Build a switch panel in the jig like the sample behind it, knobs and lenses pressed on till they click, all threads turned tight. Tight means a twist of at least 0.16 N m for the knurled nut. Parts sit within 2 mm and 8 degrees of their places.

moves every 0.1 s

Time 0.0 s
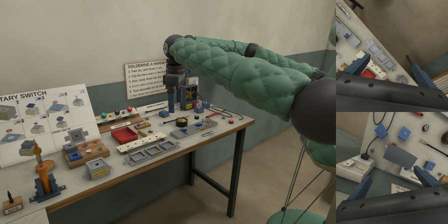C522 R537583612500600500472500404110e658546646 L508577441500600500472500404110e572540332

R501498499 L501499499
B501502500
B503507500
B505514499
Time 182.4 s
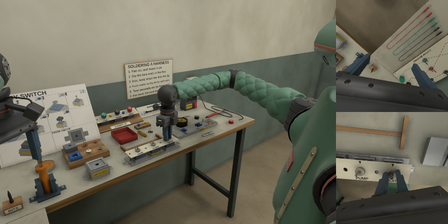C522 R500629471500600500566500575021e600574549 L417577341500600500467500406110e475541230

R501499500500556500500
R501499500500557500500e494500498
R501499500500555500500
R501499500500555500500e494499498
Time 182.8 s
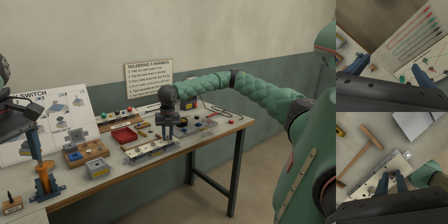C522 R500629471500600500600500502021e600574549 L417577341500600500467500406110e476541230

R501499500500556500500
R501499500500556500500
R501499500500557500500e495499499
R501499500500555499500
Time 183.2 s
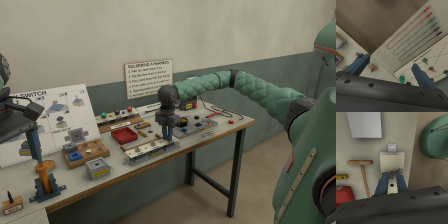C522 R500629471500600500569500427021e600573549 L417577341500600500467500406110e476541230

R501499500500555500500
R501499500500556500500e497499500
R501499500500555500500
R501499500500556500500
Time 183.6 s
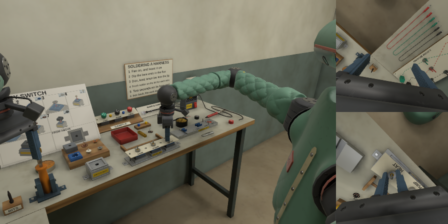C522 R500629471500600500493500400021e599572549 L417577341500600500467500406110e476541230

R502499499500555500500e497500500
R501499499500555500500
R501499499500556500500
R501499499500556500500e495498499
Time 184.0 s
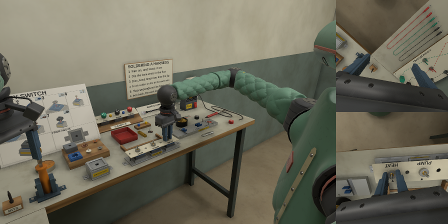C522 R500629471500600500423500437021e599572549 L417577341500600500467500406110e476541230

R501499499500555500500
R501499499500556500500
R501499499500555500500e495500499
R501499499500552500500
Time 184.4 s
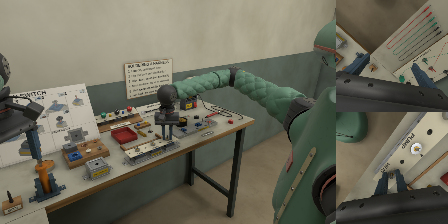C522 R500629471500600500401500513021e599572549 L417577341500600500467500406110e476541230

R501499499500541500500
R501499499500527500511
R501499499500513500500
hold
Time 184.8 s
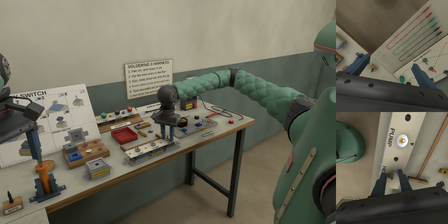C522 R500629471500600500411500546032e599572549 L417577341500600500467500406110e476541230

hold
R501498500500496500500
R501498500500477500500e497498500
R501499500500456500500
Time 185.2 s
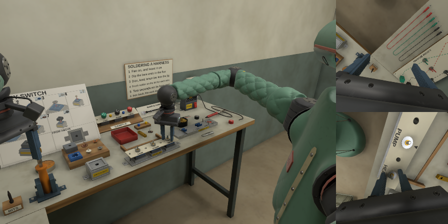C522 R500629471500600500403500524032e599571549 L417577341500600500467500406110e476541230

R500499499500447501500
R500499499500445500500e496501500
R501498500500444500500
R501498500500446500500
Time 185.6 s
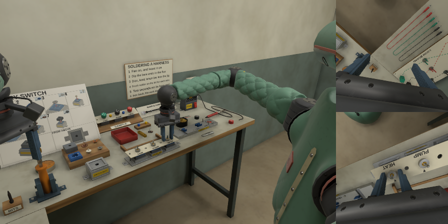C522 R500629471500600500415500447032e599572549 L417577341500600500467500406110e476541230

R501499499500445500500e496502500
R501499499500444500500
R501498500500444500500
R501499500500443500500e495503499
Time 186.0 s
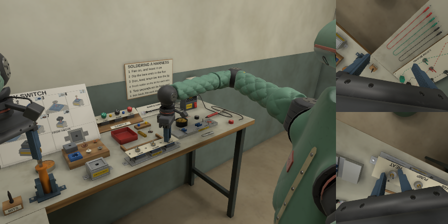C522 R500629471500600500482500402032e600573549 L417577341500600500467500406110e476541230

R501499500500444500500
R501498499500444500500e495500499
R501499499500445500500
R500498499500444500500
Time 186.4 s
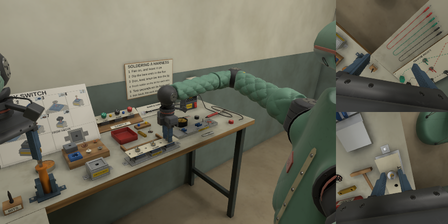C522 R500629471500600500560500420032e600573549 L417577341500600500467500406110e476541230

R501498500500445500500e495501499
R501499500500444501500
R501499499500445501500
R501499499500445500500e494503499
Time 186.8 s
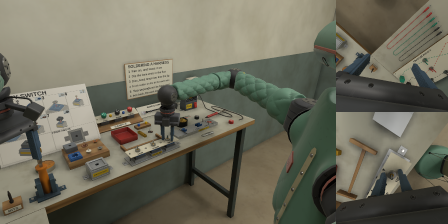C522 R500630471500600500599500489032e600574549 L417577341500600500467500406110e476541230

R501499500500446500500
R501498500500445500500e495501499
R501499499500444500500
R500498499500445501500e495502499
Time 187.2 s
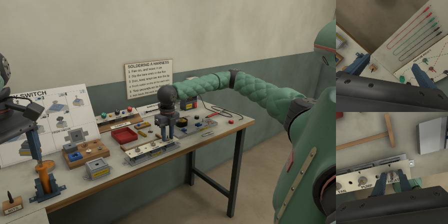C522 R500629471501600500576500565032e599574549 L417577341500600500467500406110e476541230

R500499500500445501500
R501498500500445500500e495501499
R501499499500445500500
R501499499500447501500e496501499
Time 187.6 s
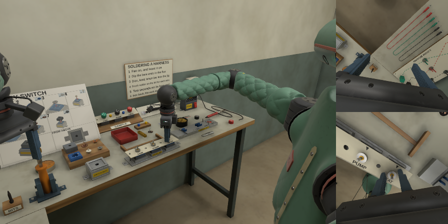C522 R500629471500600500505500600032e599574549 L417577341500600500467500406110e475540230

R501499500500460500500
R501498500500473500469
R501498499500486500500
R501499499500494500500
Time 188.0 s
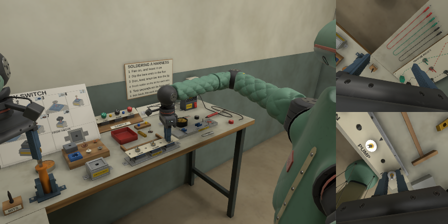C522 R500629471500600500470500595021e599575549 L417577341500600500467500406110e476541230

R501499500500498500500
hold
hold
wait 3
R501499499500520500500
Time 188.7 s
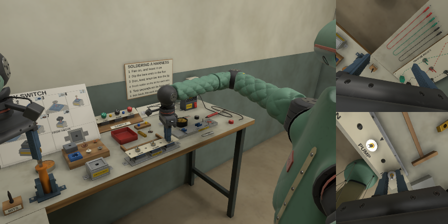C522 R500629471500600500469500595021e599575549 L417577341500600500467500406110e476541230

R501499499500540500500e494499498
R501499499500548500500
R500499500500549500500
R501499500500550500500e494499498
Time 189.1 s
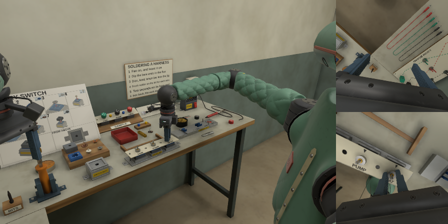C522 R500629471500600500533500594021e599575549 L417577341500600500467500406110e476541231

R501499499500549500500
R501499499500549500500
R501499500500550500500e496499499
R501499500500550500500
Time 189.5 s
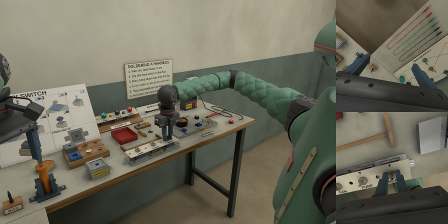C522 R500629471500600499588500548021e600574549 L417577341500600500467500406110e475541230

R501499500500548500500
R501499500500549500500
R501499500500549500500e494498498
R501499500500549499500
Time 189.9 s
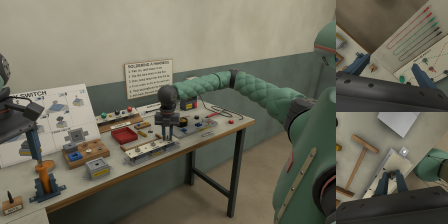C522 R500630471500600500598500479021e600573549 L417577341500600500467500406110e476541230

R501499500500547499500
R501499500500539500500
R501499500500528500500
R501499500500524500500e495499499
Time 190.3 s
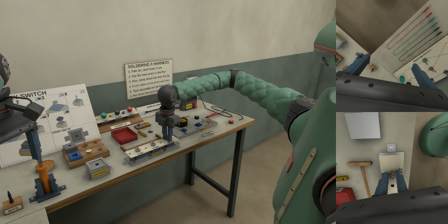C522 R500630471500600500571500429021e600574549 L417577341500600500467500406110e476541230

R501499500500523500500
R501499500500522500500
R501499500500522500500
R501499500500523500500
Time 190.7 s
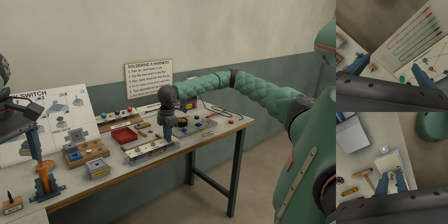C522 R500630471500600500543500410021e600573549 L417577341500600500467500406110e475540230

R501499500500523500500e494498498
R501499500500523500500
R501499500500523500500
R501499500500524500500
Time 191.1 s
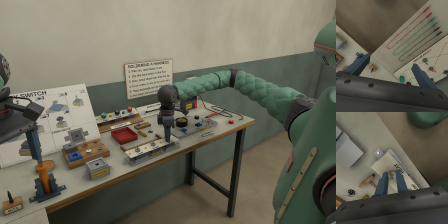C522 R500630471500600500511500401021e600573549 L417577341500600500467500406110e476541230

R501499500500524500500
R501499499500524500500
R501499499500524500500e495499499
R501499500500524500500
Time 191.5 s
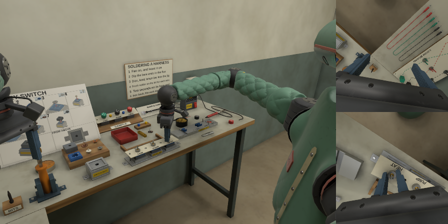C522 R500630471500600500478500402022e599573549 L417577341500600500467500406110e475541230

R501498500500524500500
R501498500500524500500
R501498500500524500500
R501499500500524500500e494498498
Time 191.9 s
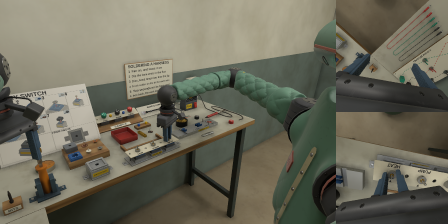C522 R500630471500600500446500416022e600573549 L417577341500600500467500406110e476541230

R501499500500523500500
R501498499500523500500
R501498499500523500500
R501499500500524500500
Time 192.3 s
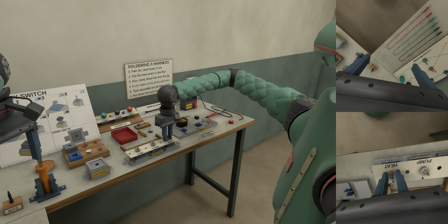C522 R500630471500600500422500438021e599572549 L417577341500600500467500406110e476541230

R501499500500524500500
R501499500500524500500
R501499500500524500500e494498498
R501498500500523500500
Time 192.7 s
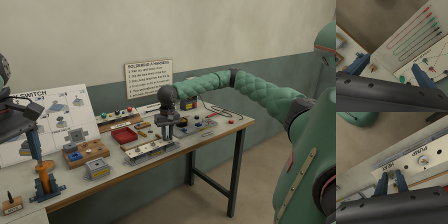C522 R500630471500600500405500468022e600572549 L417577341500600500467500406110e476541230

R501498499500523500500
R501498499500523500500
R501498499500521500500
R501499500500513500500
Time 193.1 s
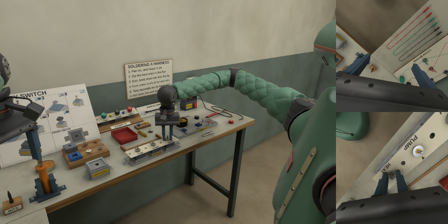C522 R500630471500600500400500499021e600572549 L417577341500600500467500406110e476541230

hold
hold
hold
R501498500501502500513
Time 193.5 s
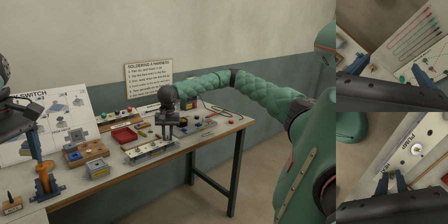C522 R500630471500600499400500503021e600572549 L417577341500600500467500406110e476541230

hold
hold
hold
hold
hold
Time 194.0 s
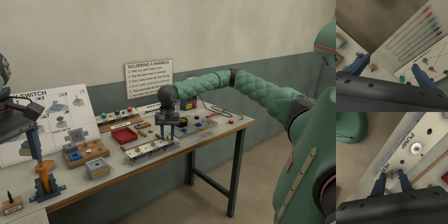C522 R500629471500600500400500505034e599572549 L417577341500600500467500406110e476541230

R501490499
R501482499
R501479499e495491498
R501480501500501500500
